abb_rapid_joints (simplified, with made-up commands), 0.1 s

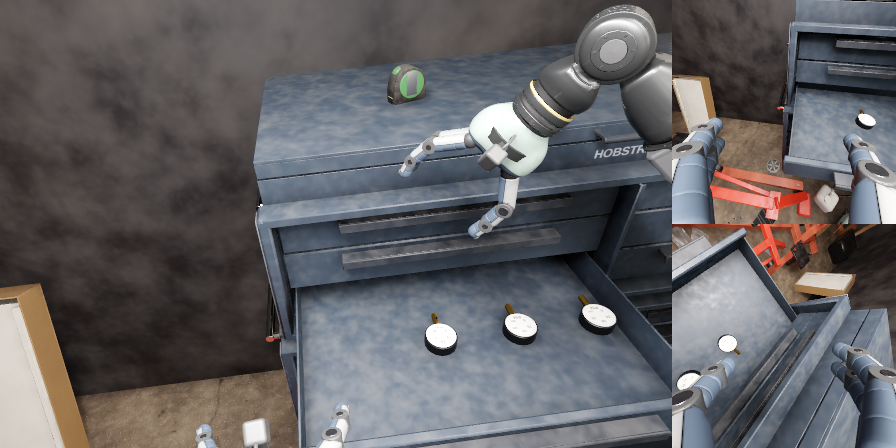R joints -6 131 91 5 -95 1, 576 -91 347, 57 15 -81, 81 8 59, 106, tips 0 -62 146, 12 60 147, -12 60 147. L joints 28 107 23 54 -78 26, 593 239 219, 69 -53 -50, -62 -78 -2, 126, tips 0 75 145, 12 -74 147, -12 -74 147. Torso joints 704. Camera 366 353 660, 55 -59 -59, -77 -64 -8
T_ROB_R: MoveAbsJ [-6.3,130.6,91.4,4.8,-94.6,1.1], v10, fine, tool0;
T_ROB_R: g_MoveTo 105.6;
T_ROB_R: Set_thumb [0.0,-62.3,145.6];
T_ROB_R: Set_index [11.5,60.4,147.0];
T_ROB_R: Set_middle [-11.5,60.4,147.0];
T_ROB_L: MoveAbsJ [27.8,107.0,23.4,53.6,-78.3,25.9], v10, fine, tool0;
T_ROB_L: g_MoveTo 126.1;
T_ROB_L: Set_thumb [0.0,75.2,145.4];
T_ROB_L: Set_index [11.5,-74.1,146.5];
T_ROB_L: Set_middle [-11.5,-74.1,146.5];
Set_torso [703.6];

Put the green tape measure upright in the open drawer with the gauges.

T_ROB_R: MoveAbsJ [-5.7,131.7,108.6,2.9,-95.7,-4.3], v800, fine, tool0;
T_ROB_R: g_MoveTo 105.9;
T_ROB_R: Set_thumb [0.0,-61.7,145.5];
T_ROB_R: Set_index [11.5,60.8,146.9];
T_ROB_R: Set_middle [-11.5,60.8,146.9];
